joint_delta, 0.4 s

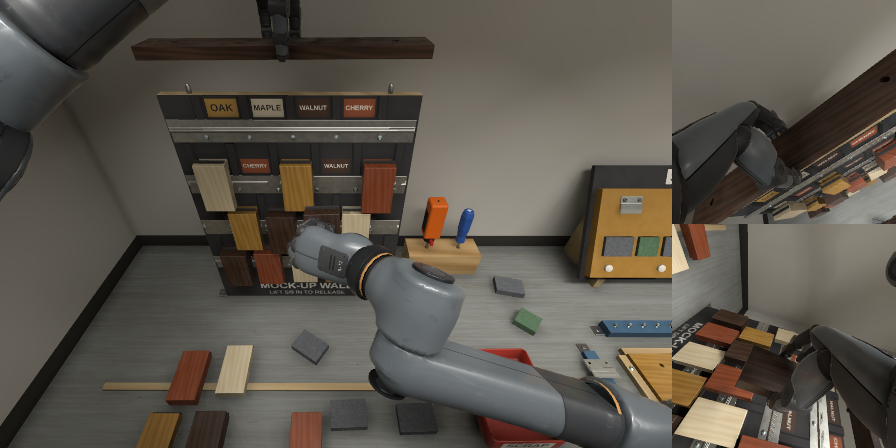R joints 30 43 -54 137 -6 -52 -14, 510 22 334, 93 1 -37, 5 99 14, 33, tips 16 12 123, 26 78 125, 6 45 63, -14 43 56. L joints 100 43 -52 78 70 -98 51, 661 74 579, 0 0 -100, -100 0 0, 52, tips 17 -11 123, 27 -80 125, 6 -80 125, -16 -81 121. Torso joints 712. Base. Head 0 40. Camera 136 0 677, 77 0 -64, 0 -100 0

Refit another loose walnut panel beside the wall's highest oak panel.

R518509562393446654483485t503521497i498479496r500500500 L501501501502500498500485t502473495i501515498m499510498r497503500 B500500500
